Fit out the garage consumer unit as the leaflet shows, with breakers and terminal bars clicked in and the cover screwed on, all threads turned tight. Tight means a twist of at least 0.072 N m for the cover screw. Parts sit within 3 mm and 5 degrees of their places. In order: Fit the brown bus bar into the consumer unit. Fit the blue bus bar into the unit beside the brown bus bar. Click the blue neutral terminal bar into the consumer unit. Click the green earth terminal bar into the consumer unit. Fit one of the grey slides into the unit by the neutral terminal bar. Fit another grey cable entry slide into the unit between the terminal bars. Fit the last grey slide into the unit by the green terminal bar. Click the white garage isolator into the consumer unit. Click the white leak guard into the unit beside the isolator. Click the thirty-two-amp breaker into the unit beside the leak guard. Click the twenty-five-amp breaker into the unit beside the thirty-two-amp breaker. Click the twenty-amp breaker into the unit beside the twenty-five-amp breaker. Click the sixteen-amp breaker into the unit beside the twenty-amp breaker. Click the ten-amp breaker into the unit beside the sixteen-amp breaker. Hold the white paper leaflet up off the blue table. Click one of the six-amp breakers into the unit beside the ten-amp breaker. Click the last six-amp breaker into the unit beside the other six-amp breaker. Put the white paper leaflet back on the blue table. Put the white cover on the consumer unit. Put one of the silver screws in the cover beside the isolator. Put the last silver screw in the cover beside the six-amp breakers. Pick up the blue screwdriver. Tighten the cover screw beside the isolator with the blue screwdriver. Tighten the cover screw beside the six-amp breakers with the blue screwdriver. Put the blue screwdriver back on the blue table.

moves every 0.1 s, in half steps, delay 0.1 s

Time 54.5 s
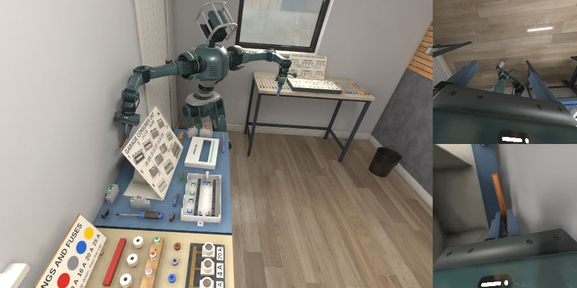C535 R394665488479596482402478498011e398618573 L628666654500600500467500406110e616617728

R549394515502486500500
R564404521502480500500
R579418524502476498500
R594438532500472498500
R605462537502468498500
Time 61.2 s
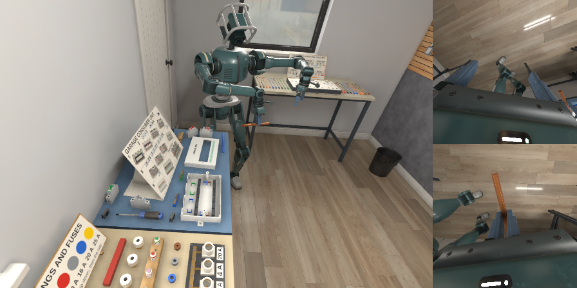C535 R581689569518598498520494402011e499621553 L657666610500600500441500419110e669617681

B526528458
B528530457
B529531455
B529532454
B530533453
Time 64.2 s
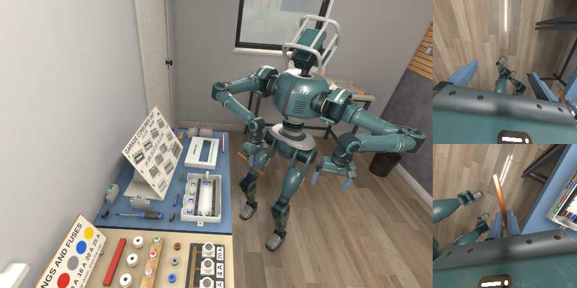C535 R552689462504598482414494449011e511621534 L616666404500600500404500529110e689617419

B531533451
B530533452
B529532454
B528531455
B528530456
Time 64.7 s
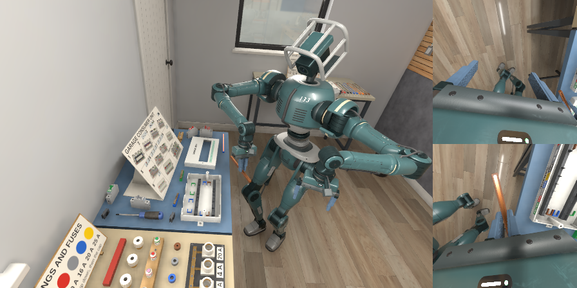C535 R538689452501598482406494465011e510621531 L590666383500600500411500546110e665617385

B527529458
B525528460
B524527461
B523526463
B522524465
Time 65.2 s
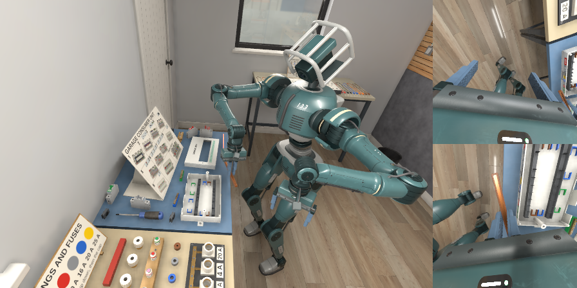C535 R524689446498598482402494480011e509621528 L565666369500600500419500559110e639617360

B521523467
B520521469
B518520471
B517519472
B516518474
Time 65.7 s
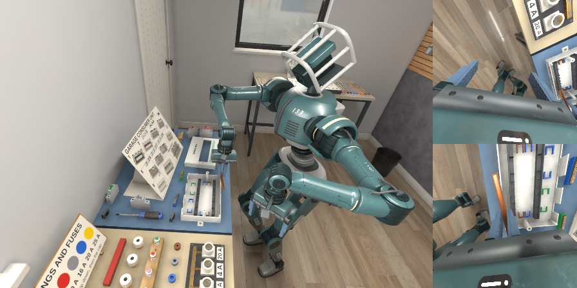C535 R513689443496598482400494492011e508621526 L545666362500600500427500568110e617617344

B514516477
B513515479
B512513481
B510512484
B508510486
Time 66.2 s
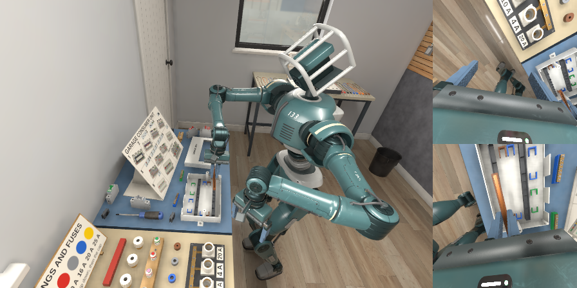C535 R506689441494598483400494500011e507621525 L531666358500600500433500574110e602617334

B507508488
B506507490
B505505493
B503504495
hold
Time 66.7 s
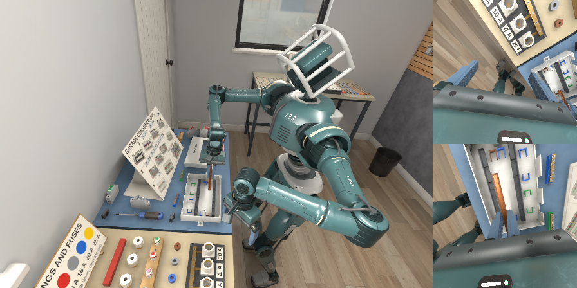C535 R503689441494598483400494503011e507621524 L525666357500600500435500576110e595617331

hold
hold
hold
hold
R499484492
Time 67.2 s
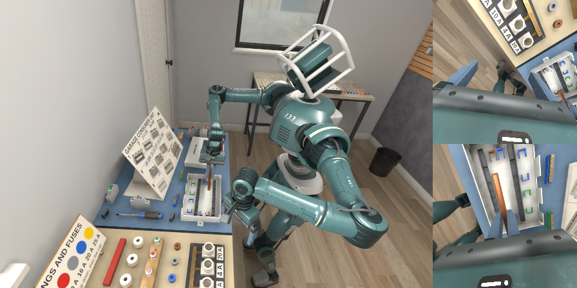C535 R503689441494598483400494503011e507621524 L525666357500600500435500576110e595617331

R499472482
R498476458
R495494438500498500500
R495530440
R495562454
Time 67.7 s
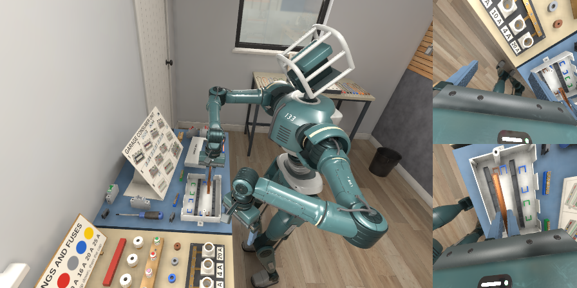C535 R502690428494598483400495503011e507621512 L525666357500600500435500576110e595617331

R496570474
R498562490
R500546498
R500532498
R500516500
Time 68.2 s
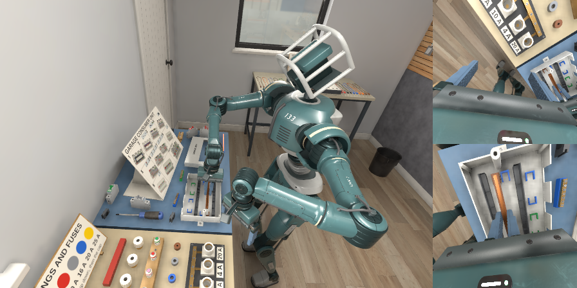C535 R501703425494598483400494502011e509630508 L525666357500600500435500576110e595617331

hold
hold
hold
R502514498500502502500
R503528495501502504500
R504526497501500504500
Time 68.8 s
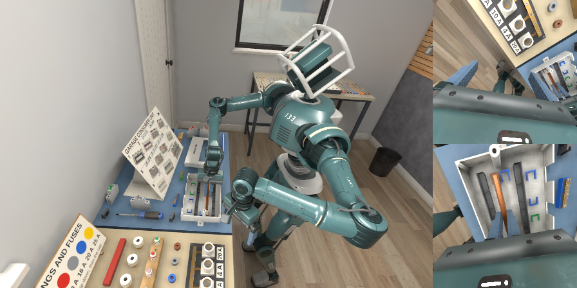C535 R502706425492598483400493503011e509632507 L525666357500600500435500576110e595617331

R502518500
R502516500
R500514500
R500510500
hold
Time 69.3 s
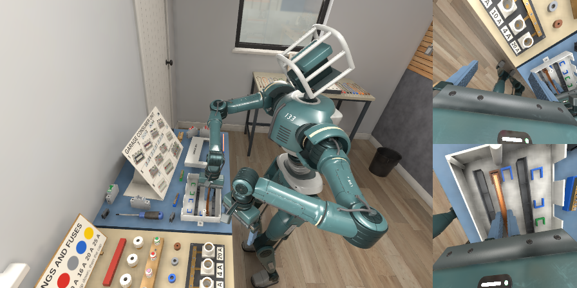C535 R502710425491598484400492503011e510633505 L525666357500600500435500576110e595617331

hold
hold
R500502498
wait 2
R500492498
R500484498
R500478500
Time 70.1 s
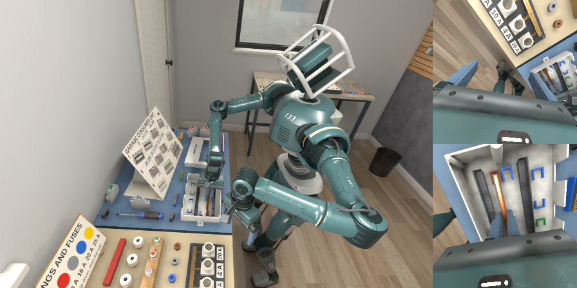C535 R502709424491598483400492503011e510633506 L525666357500600500435500576110e595617331

R500478500
hold
R500496500
hold
hold
R500506498
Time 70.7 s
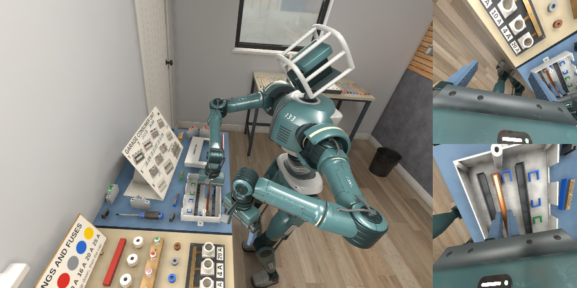C535 R502706424491598483400492503011e509631506 L525666357500600500435500576110e595617331

R499514496
R500514498
R500508500
R500510500
R500514500
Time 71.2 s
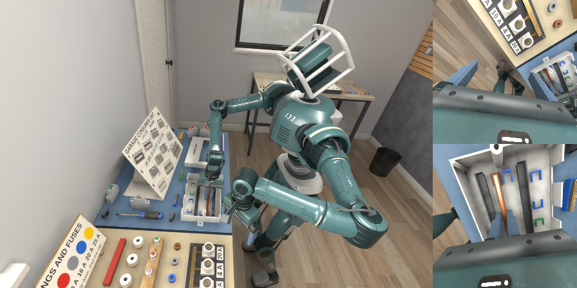C535 R502709424491598483400492503011e510633505 L525666357500600500435500576110e595617331

R500512500
hold
hold
hold
R500500500502500500500
R500496500
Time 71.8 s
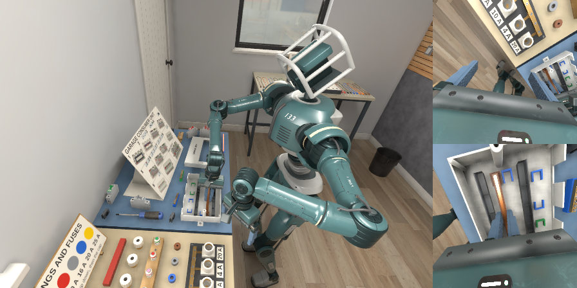C535 R502709424491598482400492503011e510634506 L525666357500600500435500576110e595617331

R500494500
hold
R500504500
R500512500
hold
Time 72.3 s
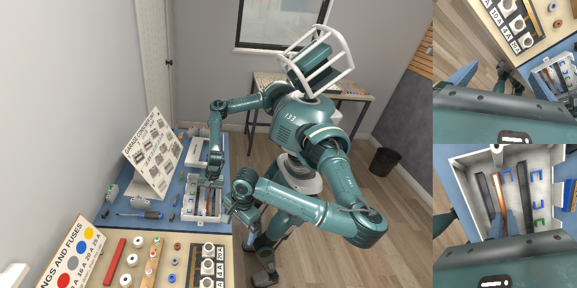C535 R502709424491598482400492503011e510634506 L525666357500600500435500576110e595617331

hold
R501506504
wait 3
R500506502
hold
hold
R500496502
R500488502
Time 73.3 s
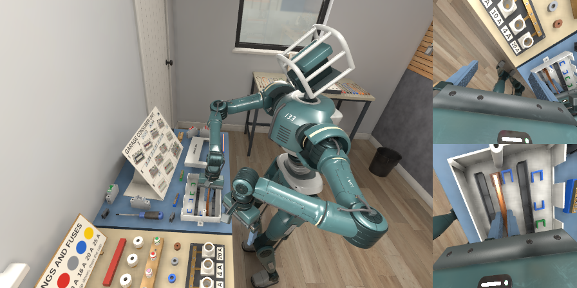C535 R502709424491598483400492503011e510634506 L525666357500600500435500576110e595617331

R500480500
R500478500
R500486500
hold
hold
